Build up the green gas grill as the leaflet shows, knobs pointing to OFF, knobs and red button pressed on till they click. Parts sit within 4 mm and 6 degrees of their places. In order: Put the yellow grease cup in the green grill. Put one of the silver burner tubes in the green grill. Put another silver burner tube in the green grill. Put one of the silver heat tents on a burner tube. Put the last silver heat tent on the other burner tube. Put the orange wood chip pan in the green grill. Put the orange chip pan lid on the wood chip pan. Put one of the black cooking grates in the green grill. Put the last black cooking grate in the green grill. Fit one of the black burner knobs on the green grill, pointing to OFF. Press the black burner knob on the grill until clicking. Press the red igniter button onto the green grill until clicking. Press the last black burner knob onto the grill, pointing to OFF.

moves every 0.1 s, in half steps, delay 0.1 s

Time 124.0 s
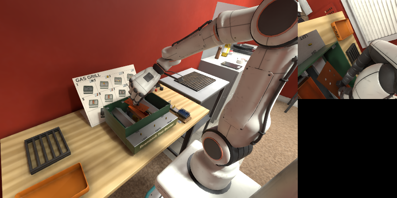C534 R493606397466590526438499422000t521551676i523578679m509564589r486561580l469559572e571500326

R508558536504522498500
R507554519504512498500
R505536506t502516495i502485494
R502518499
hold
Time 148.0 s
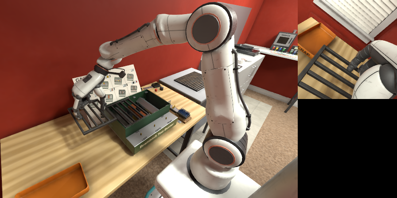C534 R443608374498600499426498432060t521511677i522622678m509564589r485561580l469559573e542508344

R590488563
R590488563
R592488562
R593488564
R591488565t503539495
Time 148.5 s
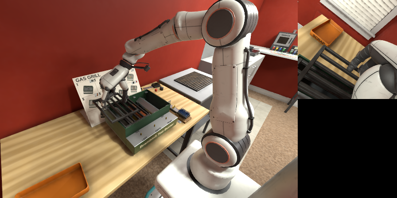C534 R468606391498600499427498432060t521511677i522622678m509564589r485561580l469559573e552505345

R591490565501498497500
R591492565
R591494565
R591498565
R589504561
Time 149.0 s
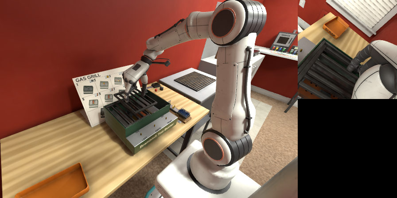C534 R492605408497600499427497432060t522511677i522621678m509564589r485561580l469559573e558505348

R583514553
R569522542
R546528527
R522526514
R508516503
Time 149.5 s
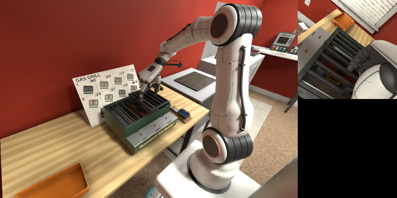C534 R509611419498600499427498432060t522511677i522621678m509564589r485561580l469559573e561507356

hold
hold
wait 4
R501494497
hold
hold
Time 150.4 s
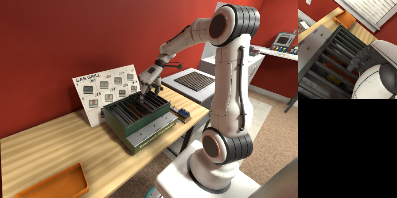C534 R510613419499600499427499432060t522511677i522621678m509564589r485561580l469559573e561508357

hold
R501494497501500497500
R498494496504500494500
R498496496504498494500
R498500496
R501504497502500499500
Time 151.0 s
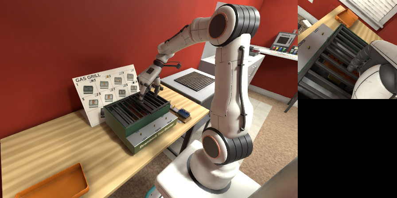C534 R509614419503600501428503431060t522511677i521621678m509564589r485561580l469559573e560508356

R501504497
R502504499
R502504499
R502502499
R501500497
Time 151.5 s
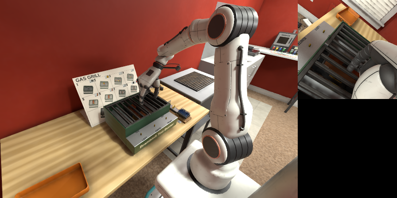C534 R509617419503600502427503431060t522511677i522621678m509564589r485561580l469559573e560508357

R501502497
R502494499
R502492499
R501494497
hold
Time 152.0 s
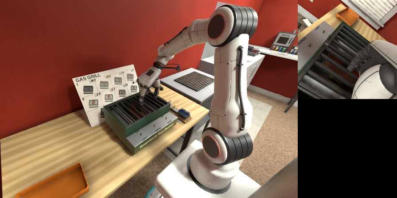C534 R509617419502600501427503431060t522511677i522621678m509564589r485561580l469559573e560508357

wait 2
R502498499t503532497i502471498
Rt501512500i501489500
R501498497t500499500i500501500
Rt500499500i500501500
Rt500499500
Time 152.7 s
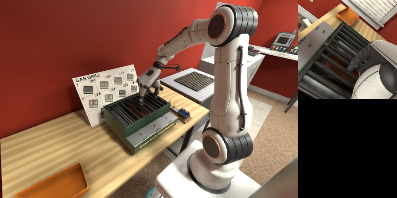C534 R509617419502600502427503431062t522509677i522622678m509564589r485561580l469559573e560508357

R502496499t500499500i500501500
R502492499t500497500i500503500
R502488499i500504500
R502484499t500497500m500499503r500499502l500499502
R502484499m500498509r501496505l499499502
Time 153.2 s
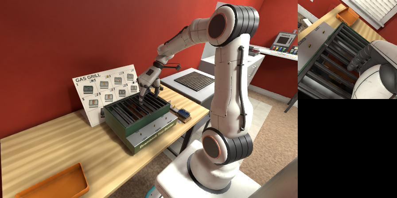C534 R509616419503600502428503431068t522506677i522626678m509564589r485561580l469559573e560508356

R499486498t499500500m500497511r501499504l500498507
R499492498m500499510r501498509l500499504
R502496499m500500507r500499507l501500503
Rr499499506l501500502
Rm500500502r499500503l501500502
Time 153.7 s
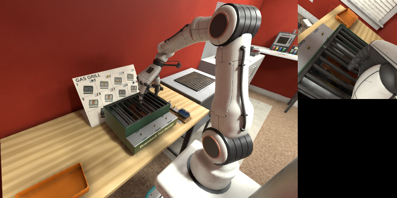C534 R509613419503600502428503431068t521505677i522627678m509561603r487557590l468557579e560507355

R502496499t500501500i500498500m500500501r500500503l501498505
R504482509501502502500t500507500i500492500r500500502
R507466523503506501500t500511500i500488500
R513468551505514502500t500511500i500488500
R522478578509520505500t500510500i500488500
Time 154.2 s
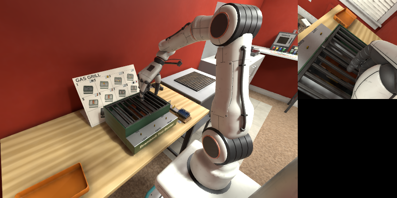C534 R510609422502600503426503433057t522512677i522619678m509562605r486557594l470555584e561507355

R529492593512522506500t500510500i500488500
R531500596513524505500t500509500i500489500
R532508595513524505500t500509500i500495500
R534512594513524505500t500501500i500497500
R534514594513522505500t500511498i501486497m500500498r500500497l501501498
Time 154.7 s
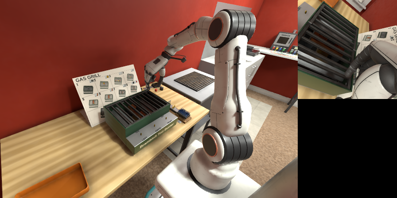C534 R517607447499599511413505450033t522527677i522602678m509562605r486557594l470555584e564511364

R532514595516522506500t500503500i500498500m500500501r500499500l500500501
R530514594516524506500t500508499i500494499m500501500r500500499l501500500
R528514595515526504500t500499501i499506501m500500502r500500501l500500501
R527514593515524504500m500500501
R530514594515524504500
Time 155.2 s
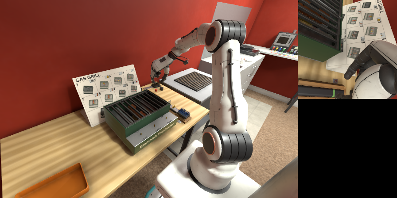C534 R526612473498598522404505471023t522535676i522596677m509562605r486557593l470555584e567518375

R528516595516524506500t500499500
R525518594516524506500
R525524594515522504500
R525528590515522504500
R527540585515522504500
